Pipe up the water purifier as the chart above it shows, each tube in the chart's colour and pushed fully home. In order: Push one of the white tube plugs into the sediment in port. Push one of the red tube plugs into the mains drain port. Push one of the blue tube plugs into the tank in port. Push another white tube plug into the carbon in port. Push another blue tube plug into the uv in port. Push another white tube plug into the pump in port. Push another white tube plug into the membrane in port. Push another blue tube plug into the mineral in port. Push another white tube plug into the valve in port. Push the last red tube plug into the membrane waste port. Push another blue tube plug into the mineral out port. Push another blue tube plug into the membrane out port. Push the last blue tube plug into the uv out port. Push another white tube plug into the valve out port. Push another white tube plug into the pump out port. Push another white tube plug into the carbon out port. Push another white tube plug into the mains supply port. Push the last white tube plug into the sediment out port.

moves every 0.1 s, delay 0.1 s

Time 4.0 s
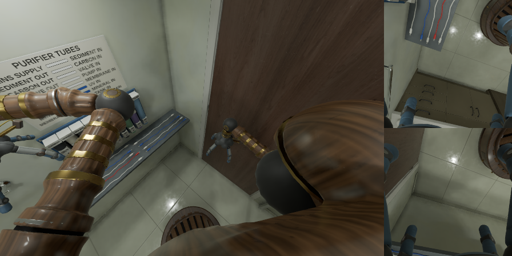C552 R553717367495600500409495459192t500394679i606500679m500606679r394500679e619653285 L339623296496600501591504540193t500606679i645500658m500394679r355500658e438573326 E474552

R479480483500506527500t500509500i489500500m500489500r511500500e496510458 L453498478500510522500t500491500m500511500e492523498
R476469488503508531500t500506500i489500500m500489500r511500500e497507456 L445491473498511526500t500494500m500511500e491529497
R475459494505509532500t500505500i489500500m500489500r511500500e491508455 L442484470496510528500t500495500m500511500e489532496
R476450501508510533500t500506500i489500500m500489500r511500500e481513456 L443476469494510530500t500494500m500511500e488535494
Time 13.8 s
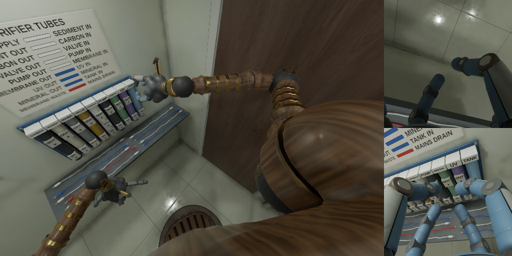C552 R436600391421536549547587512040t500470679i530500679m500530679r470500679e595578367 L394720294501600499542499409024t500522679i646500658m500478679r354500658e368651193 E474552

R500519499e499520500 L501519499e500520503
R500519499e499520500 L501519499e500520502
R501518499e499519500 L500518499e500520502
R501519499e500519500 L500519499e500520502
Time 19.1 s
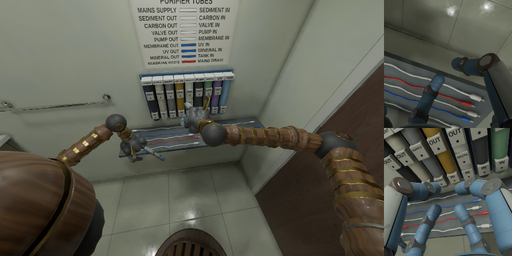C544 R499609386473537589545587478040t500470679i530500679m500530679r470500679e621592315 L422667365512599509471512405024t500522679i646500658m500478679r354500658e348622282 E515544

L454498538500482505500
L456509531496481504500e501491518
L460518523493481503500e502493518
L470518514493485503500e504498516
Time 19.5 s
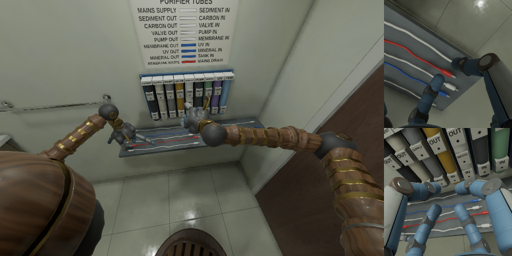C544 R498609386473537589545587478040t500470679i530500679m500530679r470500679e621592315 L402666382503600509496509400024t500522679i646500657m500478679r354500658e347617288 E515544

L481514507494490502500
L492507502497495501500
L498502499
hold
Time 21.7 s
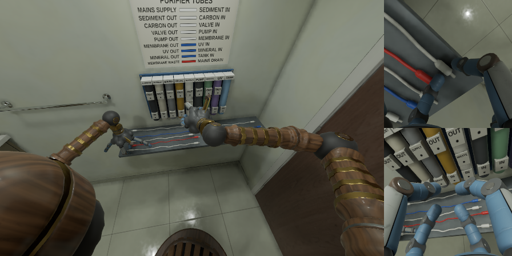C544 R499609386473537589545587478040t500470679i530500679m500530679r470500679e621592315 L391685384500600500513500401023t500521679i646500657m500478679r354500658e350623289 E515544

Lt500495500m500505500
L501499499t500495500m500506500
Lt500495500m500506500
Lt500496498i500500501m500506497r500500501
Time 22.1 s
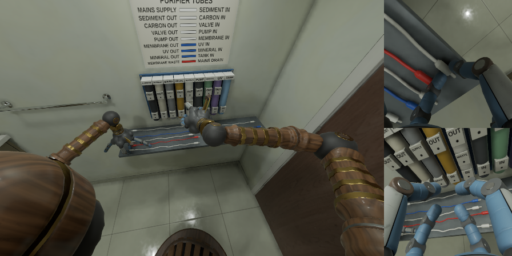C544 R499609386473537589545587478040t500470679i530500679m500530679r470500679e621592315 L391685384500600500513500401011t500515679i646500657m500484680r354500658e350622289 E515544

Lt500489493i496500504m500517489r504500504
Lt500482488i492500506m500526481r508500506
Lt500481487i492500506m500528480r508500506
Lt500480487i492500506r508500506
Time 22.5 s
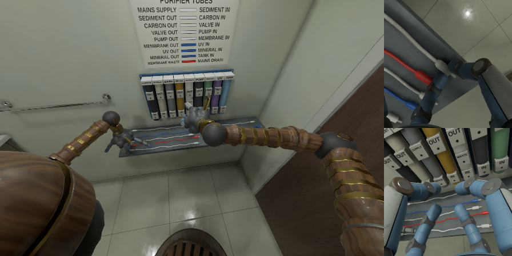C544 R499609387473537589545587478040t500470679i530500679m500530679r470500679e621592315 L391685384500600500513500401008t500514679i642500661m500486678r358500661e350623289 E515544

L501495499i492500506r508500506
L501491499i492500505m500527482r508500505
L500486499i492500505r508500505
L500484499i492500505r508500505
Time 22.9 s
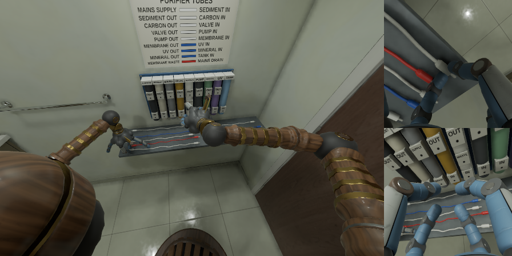C544 R499609386473537589545587478040t500470679i530500679m500530679r470500679e621592315 L391683384500600500513500401007t500513678i631500668m500487678r369500668e350622289 E515544

L501486499i492500505r508500505
L501489499i491500505r509500505
hold
Li495500502r505500502
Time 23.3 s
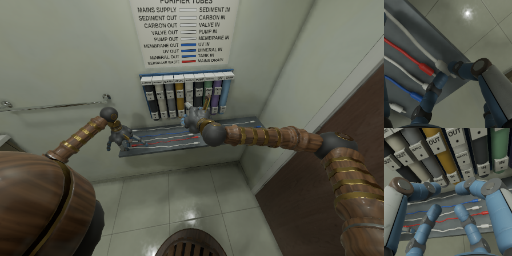C544 R499608386473537589545587478040t500470679i530500679m500530679r470500679e621592315 L391678384500600500513500401007t500513678i622500674m500486678r378500674e349620290 E515544

Li496500502r504500502
hold
L502498498
L505494498501499502500
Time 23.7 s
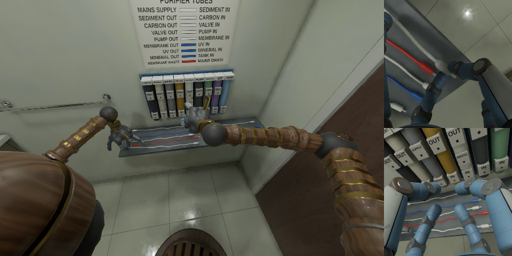C544 R499609386473537589545587478040t500470679i530500679m500530679r470500679e621592315 L391677384500600500513500401007t500513678i616500677m500486678r384500677e349620290 E515544

L509489499502499503500
L515482499504498504500e497487509
L520476499505497505500e492473513
L527469499506497507500
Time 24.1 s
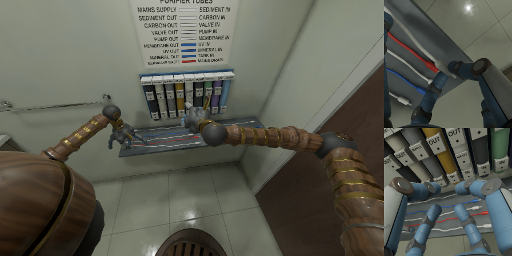C544 R499609386473537589545587478040t500470679i530500679m500530679r470500679e622592315 L396672384495600504516505401007t500513678i615500677m500486678r385500677e348617291 E515544

L533463499508497508500e505490523
L537458499510498507500
L539454498512500506500
L539452497513504502500
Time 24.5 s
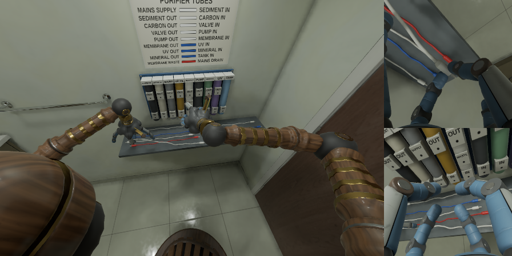C544 R499609386473537589545587478040t500470679i530500679m500530679r470500679e621592315 L410655385483597518518521404007t500513678i615500677m500486678r385500677e348610300 E515544

L538452497514508498500e501489512
L535453497516513494500e497494499
L534453497517517490500e495503488
L532453497518521487500e494513477
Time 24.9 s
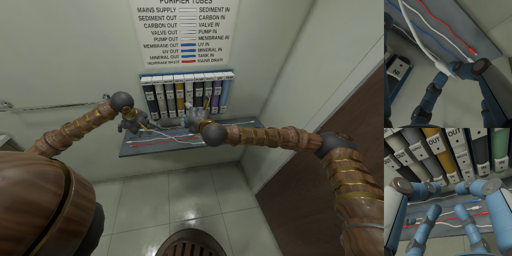C544 R499609386473537589545587478040t500470679i530500679m500530679r470500679e621592315 L427634384493591542506542409007t500513678i615500677m500486678r385500677e349605305 E515544

L532453498518524485500e494521470
L531454498519524484500e499528468
L531454498519524483500e504534471
L532454499519525483500e509536477
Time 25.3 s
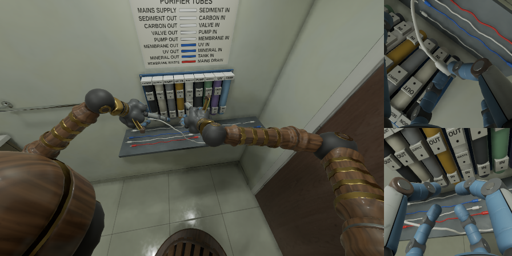C544 R499609387473537589545587478040t500470679i530500679m500530679r470500679e621592315 L443613384529574560489565425007t500513678i615500677m500486678r385500677e347612295 E515544

L531454500520525483500e514537484
R501499499 L529458501520524483500e519541488
L527463501520523482500e525545492
L521475501520520481500
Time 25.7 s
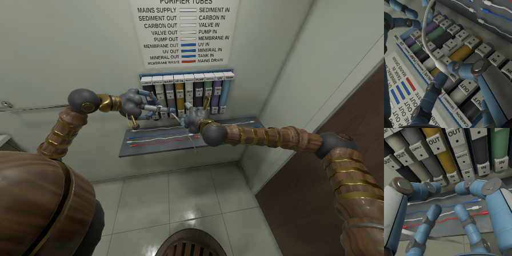C544 R499609387473537589545587478040t500470679i530500679m500530679r470500679e621592315 L457593384567545559484586452007t500513678i615500677m500486678r385500677e352626288 E515544

L514487502520516481500
L508499502517513481500
L504508502514510483500
L502513502513507484500
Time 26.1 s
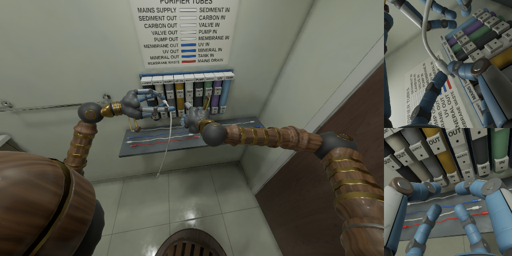C544 R499609387473537589545587478040t500470679i530500679m500530679r470500679e621592315 L464588385587509548502598478007t500513678i615500677m501486678r385500677e369650282 E515544

L499518502512506484500
L496524502511506484500e558537485
L495527502510505485500e555530487
L495529502511504484500e554524491
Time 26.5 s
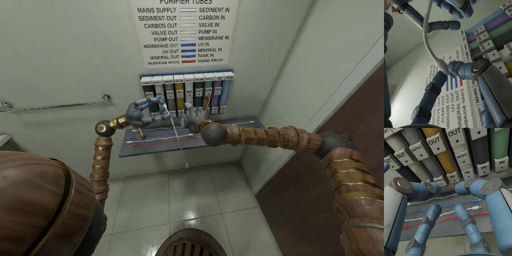C544 R499609387473537589545587478040t500470679i530500679m500530679r470500679e621592315 L462597386590479538525597495007t500513678i615500677m501487678r385500677e394670274 E515544

L494534503513505482500e554519496
L493538504513506481500m497527482
L494534503511505483500
L495526502509504486500
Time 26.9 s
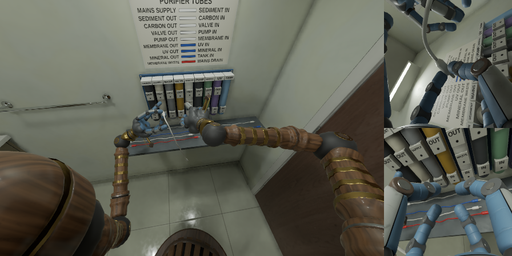C544 R498609387473537589545587478040t500470679i530500679m500530679r470500679e621592315 L459611387582448525552585509007t500513678i615500677m501487678r385500677e418679271 E515544

L497517501506503490500
L499510500503502495500
L500503499502501498500
hold
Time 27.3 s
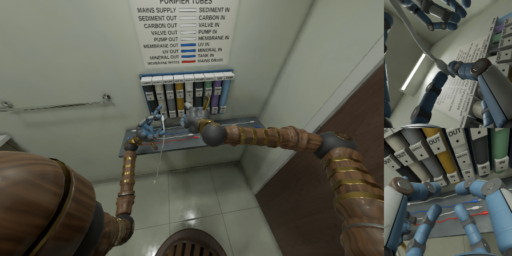C544 R498609387473537589545587478040t500470679i530500679m500530679r470500679e621592315 L457618388574435517563576514007t500513678i615500677m501486678r385500677e421679273 E515544

L501499499
hold
hold
hold
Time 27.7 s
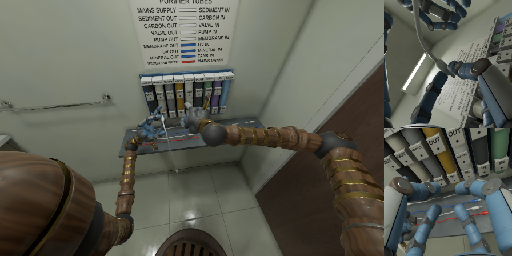C544 R498609387473537589545587478040t500470679i530500679m500530679r470500679e621592315 L457618388574435517563576514007t500513678i615500677m501486678r385500677e421679274 E515544

hold
hold
hold
hold
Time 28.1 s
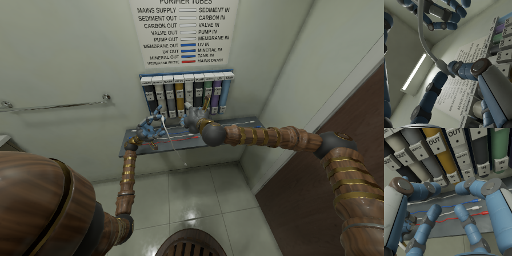C544 R498609387473537589545587478040t500470679i530500679m500530679r470500679e621592315 L457618388574435517563576514007t500513678i615500677m501486678r385500677e421679274 E515544

hold
hold
Lt501480487m497526483
hold
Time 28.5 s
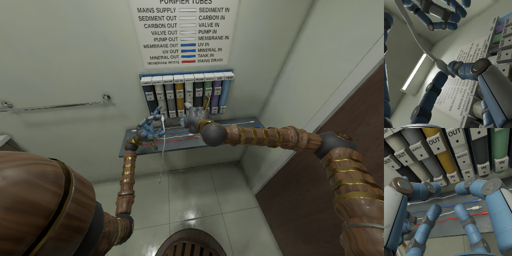C544 R498609387473537589545587478040t500470679i530500679m500530679r470500679e621592315 L457618388574435517563576514007t500513678i615500677m501486678r385500677e421679274 E515544

hold
hold
hold
hold
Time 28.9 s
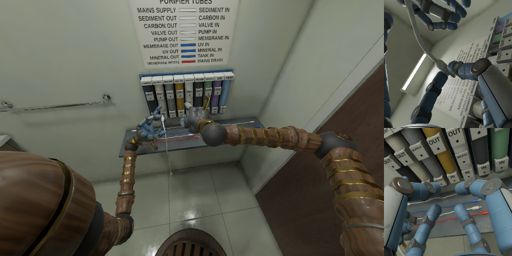C544 R498609387473537589545587478040t500470679i530500679m500530679r470500679e621592315 L457618388574435517563576514007t500513678i615500677m501486678r385500677e421679274 E515544

hold
R500498497
R499495493500499502500
R496492488500499504500
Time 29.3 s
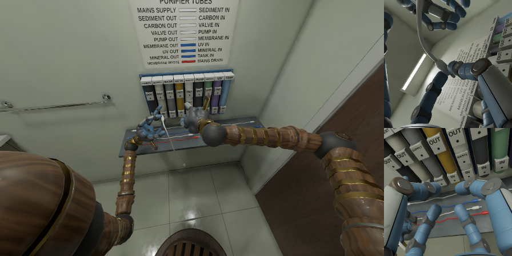C544 R498608386472536589544587478040t500470679i530500679m500530679r470500679e621592315 L457618388574435517563576514007t500513678i615500677m501486678r385500677e421679274 E515544

R492487481499499507500
R488483474498498510500
R485482471498498512500
R482484473498498513500
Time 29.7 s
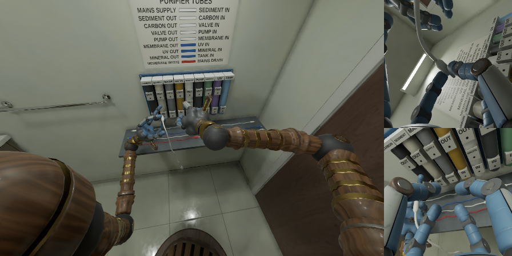C544 R493602377466534587534591477040t500470679i530500679m500530679r470500679e620594315 L457618388574435517563576514007t500513678i615500677m501486678r385500677e421679274 E515544

R480491481498497512500
R477501490498497511500
R475510500498498511500
R475516507498498510500
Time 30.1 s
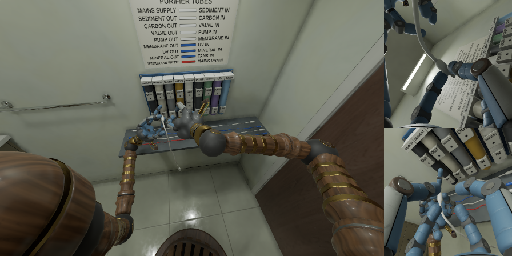C544 R483600371457530585517595475040t500470679i530500679m500530679r470500679e615602316 L457618388574435517563576514007t500513678i615500677m501486678r385500677e421679274 E515544

R477517509499498508500
R482514508500499506500e488524496 Lt501480487m496526483
R488509505500499504500
R494506502500499503500
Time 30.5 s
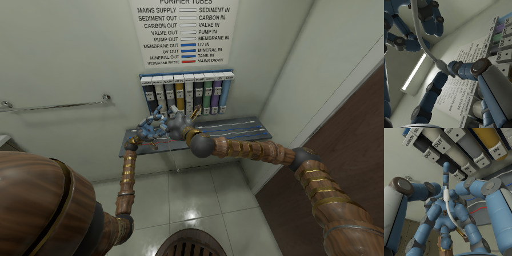C544 R473607375452527583507596473040t500470679i530500679m500530679r470500679e608614315 L457618388574435517563576514007t500513678i615500677m500486678r385500677e421679274 E515544

R498502500
hold
hold
hold
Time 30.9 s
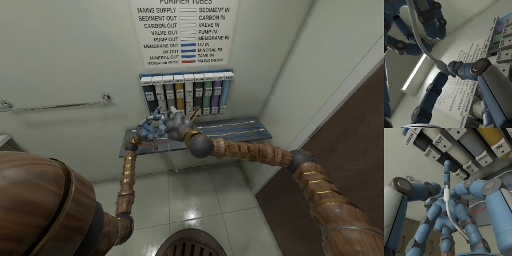C544 R472608376451526583506596473040t500470679i530500679m500530679r470500679e607616314 L457618388574435517563576514007t500513678i615500677m500486678r385500677e421679274 E515544

hold
hold
hold
hold
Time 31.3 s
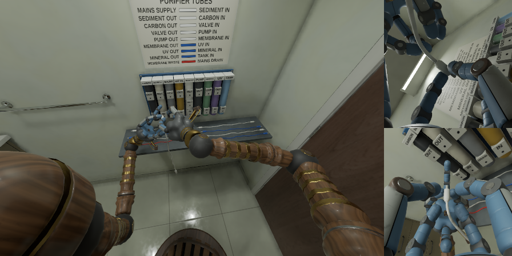C544 R472608376451526583506596473040t500470679i530500679m500530679r470500679e607616314 L457618388574435517563576514007t500513678i615500677m499486678r385500677e421679274 E515544

hold
hold
hold
hold
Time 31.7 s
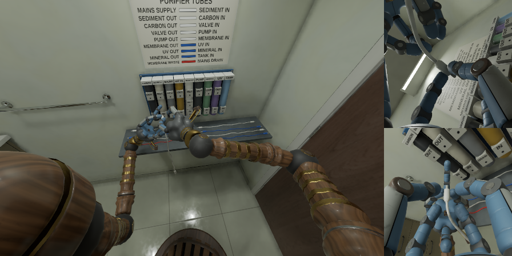C544 R472608376451526583506596473040t500470679i530500679m500530679r470500679e607616314 L457618388574435517563576514007t500513678i615500677m499486678r385500677e421679274 E515544

hold
hold
hold
hold
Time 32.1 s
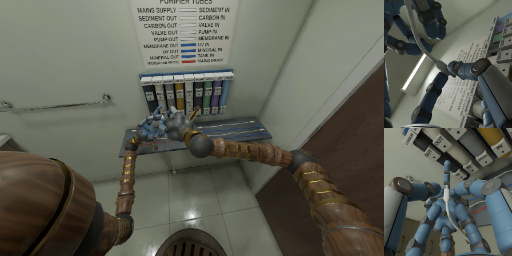C544 R472608376451526583506596473040t500470679i530500679m500530679r470500679e607616314 L457618388574435517563576514007t500513678i615500677m499486678r385500677e421679274 E515544

hold
hold
Lt501480487m498526483
hold
